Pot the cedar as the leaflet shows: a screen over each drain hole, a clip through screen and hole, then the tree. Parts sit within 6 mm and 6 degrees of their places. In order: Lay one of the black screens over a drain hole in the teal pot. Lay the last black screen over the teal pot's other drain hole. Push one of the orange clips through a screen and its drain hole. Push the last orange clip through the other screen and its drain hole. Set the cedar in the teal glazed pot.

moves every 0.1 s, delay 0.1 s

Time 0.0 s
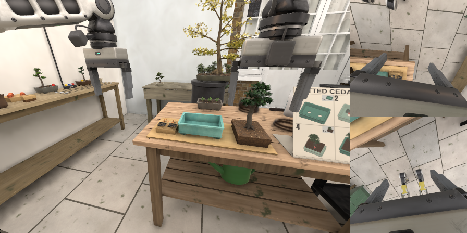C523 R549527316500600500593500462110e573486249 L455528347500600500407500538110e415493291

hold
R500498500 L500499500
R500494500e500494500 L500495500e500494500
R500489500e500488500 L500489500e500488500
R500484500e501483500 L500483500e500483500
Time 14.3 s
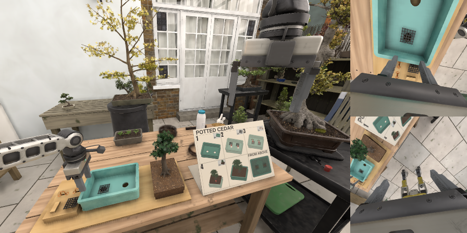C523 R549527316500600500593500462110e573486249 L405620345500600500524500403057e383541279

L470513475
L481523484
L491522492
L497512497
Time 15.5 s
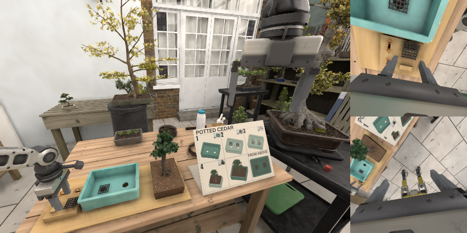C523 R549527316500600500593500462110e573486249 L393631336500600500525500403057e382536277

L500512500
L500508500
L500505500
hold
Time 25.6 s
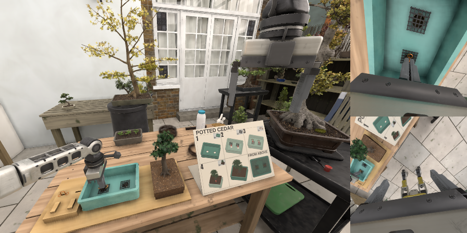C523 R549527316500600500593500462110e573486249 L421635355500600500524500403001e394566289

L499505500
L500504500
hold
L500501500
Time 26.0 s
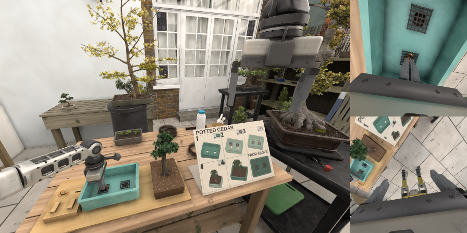C523 R549527316500600500593500462110e573486249 L420636355500600500524500403001e394567290

hold
hold
L500500500500500500527
hold
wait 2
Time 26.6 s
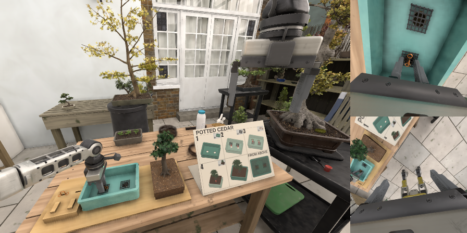C523 R549527316500600500593500462110e573486249 L420636355500600500524500403028e394567289

L500496500
L499485500
L494473499
L484466497
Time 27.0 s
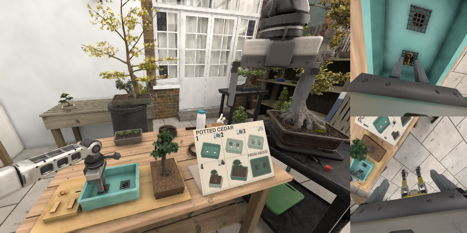C523 R549527316500600500593500462110e573486249 L420632355500600500524500403028e392564289

L474467494
L463477492
L456489491
L453496490
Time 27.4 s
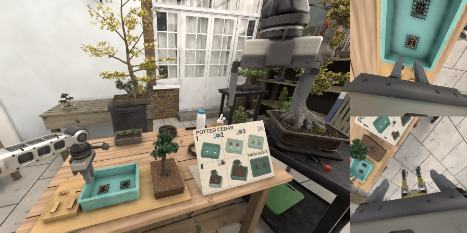C523 R549527316500600500593500462110e573486249 L406620353500600500524500403028e386552283

L453501490
L454507490
L461513492
L475521495
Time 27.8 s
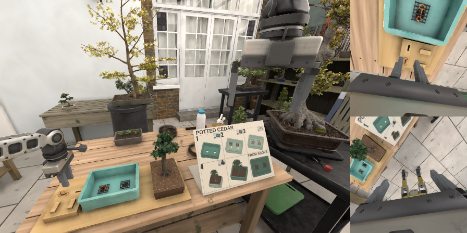C523 R549527316500600500593500462110e573486249 L386621349500600500524500403028e383544280

L489523498
L496516499
L499506500
L500501500
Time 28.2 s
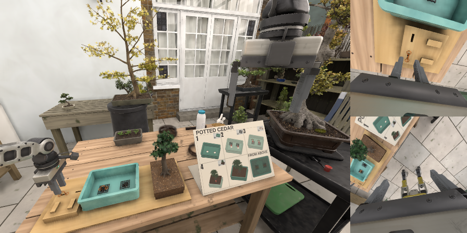C523 R549527316500600500593500462110e573486249 L381629348500600500524500403028e384548280

hold
hold
L500506500500499500496
L500511501
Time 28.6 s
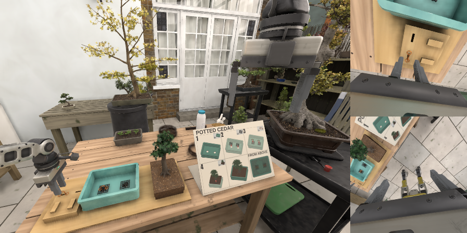C523 R549527316500600500593500462110e573486249 L381630348500600500524500403027e384549281

L500513501
L499511501
L500508500
L500504500
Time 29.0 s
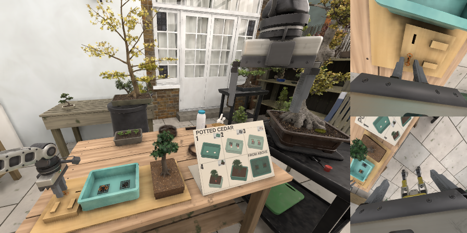C523 R549527316500600500593500462110e573486249 L381635348500600500525500403024e385552281

L500502500
hold
hold
hold
L500500500500500500476
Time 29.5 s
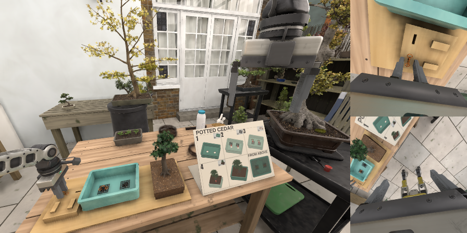C523 R549527316500600500593500462110e573486249 L381636348500600500525500403024e385553281

hold
hold
hold
L500493500
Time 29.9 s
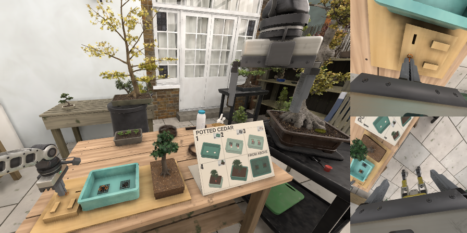C523 R549527316500600500593500462110e573486249 L381636348500600500525500403001e385553281

L501480500
L506467501
L515458503
L527462506
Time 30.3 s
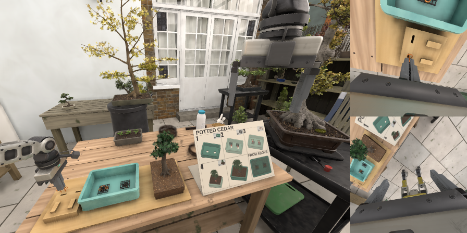C523 R549527316500600500593500462110e573486249 L384622349500600500525500403001e383545280

L540474509
L548487511
L551495512
L552499512e514527518
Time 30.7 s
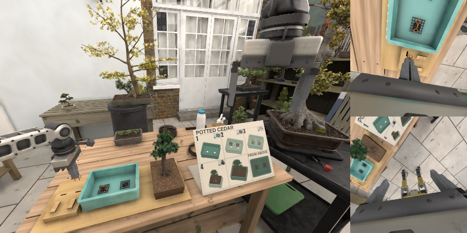C523 R549527316500600500593500462110e573486249 L404615353500600500525500403001e386552283

L552500512
L552500511
L551501511
L550507511
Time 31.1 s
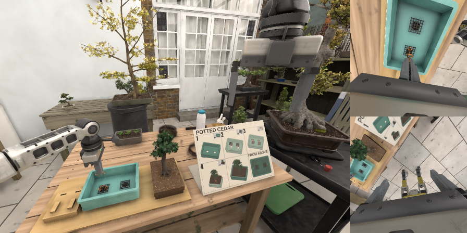C523 R549527316500600500593500462110e573486249 L427615358500600500525500403001e395563293

L547516510
L536526508
L520532505
L508529501
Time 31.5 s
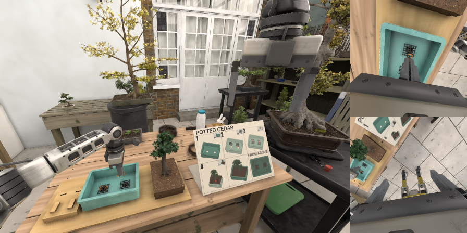C523 R549527316500600500593500462110e573486249 L443625361500600500525500403001e406572299

L502516500
L500505501
L500502500
hold
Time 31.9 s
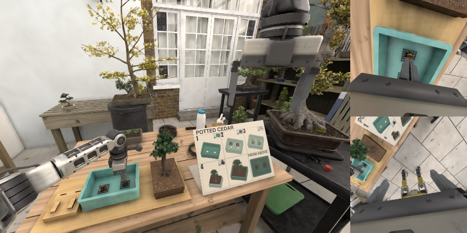C523 R549527316500600500593500462110e573486249 L444629361500600500525500403001e407573299

hold
hold
L500501500
L500503500
L499505500500501500500
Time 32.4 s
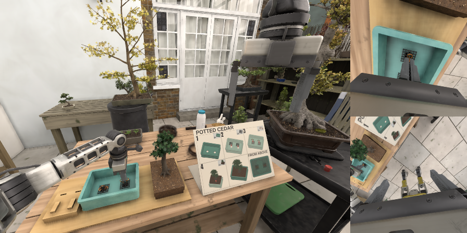C523 R549527316500600500593500462110e573486249 L444630361500600500525500403001e407574299

L499506500
L500506500
L500506500
L499505500
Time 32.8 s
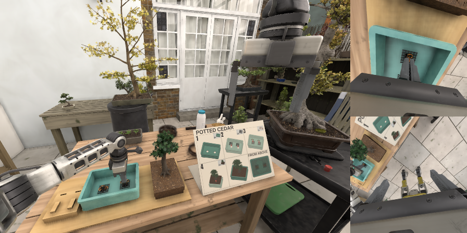C523 R549527316500600500593500462110e573486249 L443633361500600500524500403001e407574299

L500505500
L500506500
L500506500
L500505500
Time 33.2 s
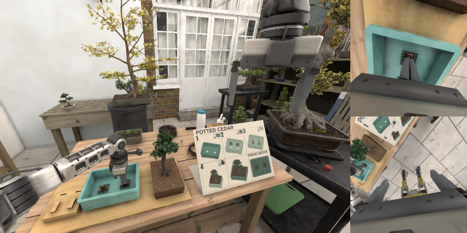C523 R549527316500600500593500462110e573486249 L443635361500600500524500403001e407575298

L501504500
hold
hold
hold
L500500500500500500540
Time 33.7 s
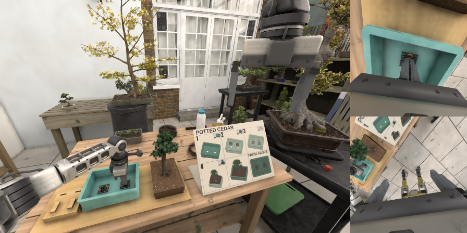C523 R549527316500600500593500462110e573486249 L443636361500600500524500403001e408576298

L500500500500500500540
L500500500500500500539
hold
hold
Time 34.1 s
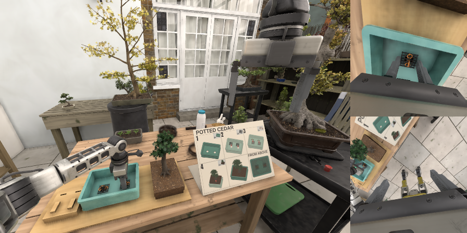C523 R549527316500600500593500462110e573486249 L443636361500600500524500403056e408576298

hold
L500492499
L500479498
L502474498503498495500
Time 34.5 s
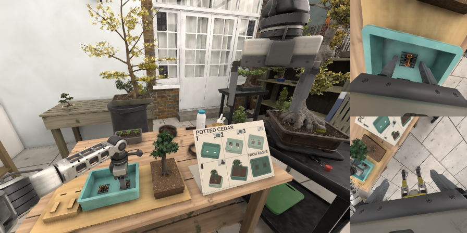C523 R549527316500600500593500462110e573486249 L443633361500600500524500403057e407574298

L506480498507495487500
L507486498510492481500e472488478
L508489499512490478500
L508490499513490477500
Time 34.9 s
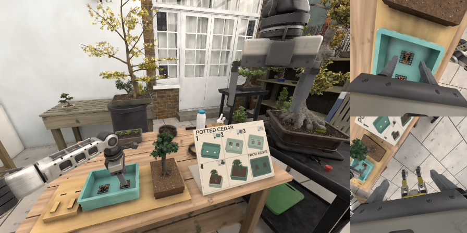C523 R549527316500600500593500462110e573486249 L446625360521597513533505406057e395569290

L508490498513490477500
L509488498513490477500
L509487498513491477500
L508489498512491479500e486465488
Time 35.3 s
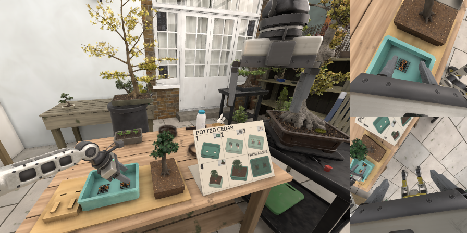C523 R549527316500600500593500462110e573486249 L450620359549580536550508414057e385558279

L507491498510492482500e492472494
L506492499509494484500
L506493499509493484500
L507492498511491481500
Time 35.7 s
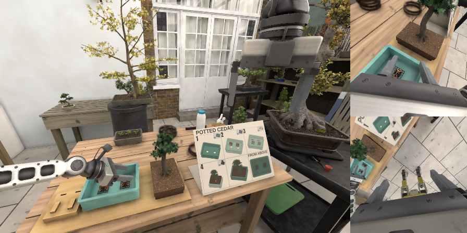C523 R549527316500600500593500462110e573486249 L453616358563558552561506421057e382554275

L509492497512488482500
L515493497510484487500
L520494497508482492500e501494512
L521497497506481496500e505499519
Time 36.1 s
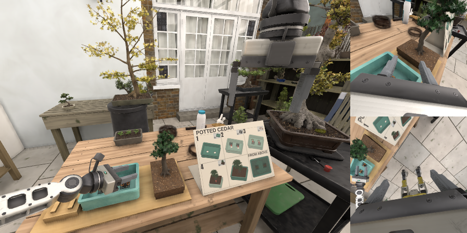C523 R549527316500600500593500462110e573486249 L459613357560533573577501436057e382564268

L520501498503481498500e511520512
L521503498503481499500e519539505
L525504499504478499500
L529504500504474499500
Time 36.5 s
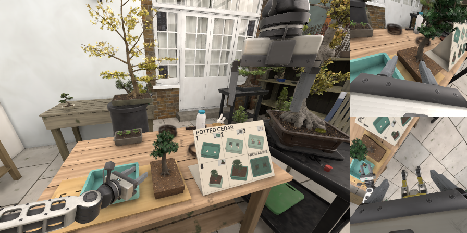C523 R549527316500600500593500462110e573486249 L468613356537527589592502461057e391581271

L530504503504473499500
L529505506505472498500
L529506511505472498500
L530507515505473498500e585530511
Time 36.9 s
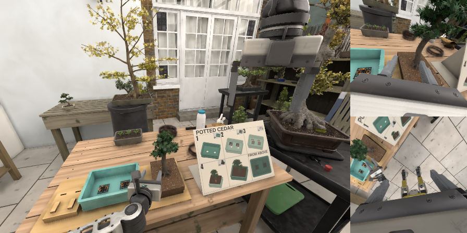C523 R549527316500600500593500462110e573486249 L481615358498520598600500502057e423608270

L528507516504475498500e578514515
L523506515504478498500e567503515
L514504509502486499500
L506502504501494500500
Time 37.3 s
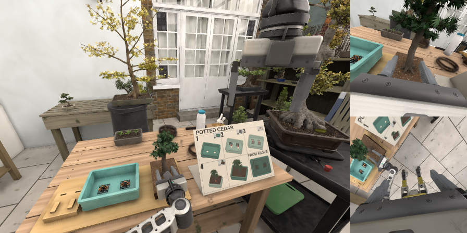C523 R549527316500600500593500462110e573486249 L492618364464514592593497537057e452611276

hold
hold
L500501500
hold
hold
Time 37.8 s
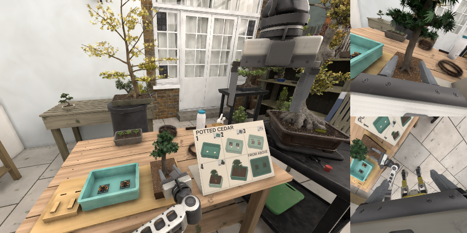C523 R549527316500600500593500462110e573486249 L493618365461513591592497540057e453610277

L496502508
L493503515
L492502518
L492502518
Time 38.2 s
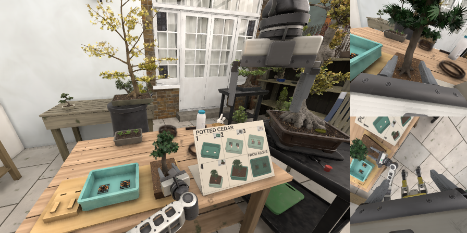C523 R549527316500600500593500462110e573486249 L491619370461513591592497540057e453609279

L492503518
L493503516
L495502511
L498500505
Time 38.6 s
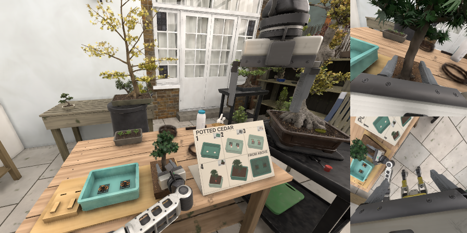C523 R549527316500600500593500462110e573486249 L488620377461513591592497540057e453608282

L499500502
hold
hold
hold
L500500499500500500460
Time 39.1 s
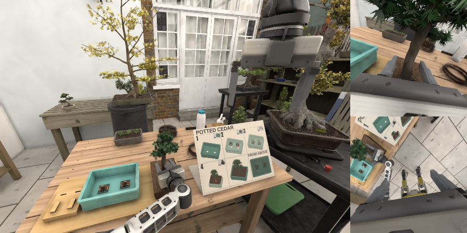C523 R549527316500600500593500462110e573486249 L488620378461513591592497540057e453608282

L500500499500500499460
L500500500500500500463
L500500500
hold
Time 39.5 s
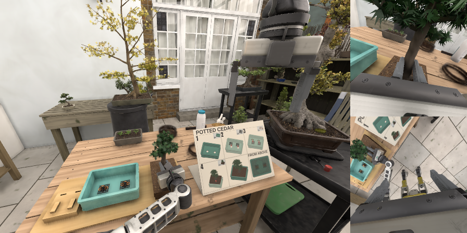C523 R549527316500600500593500462110e573486249 L488620377461513591592497539022e453608282

hold
L500493500
L500480500e496498504
L500464501e495496507
L501455501501500499500e498495508
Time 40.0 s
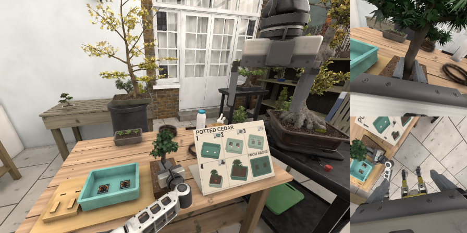C523 R549527316500600500593500462110e573485249 L488615377461514591592497540022e452607283

L498455500501501499500e494496506
L492460499502504500500e486498504
L487473500501508500500e474499499
L484486500501514500500e461499495
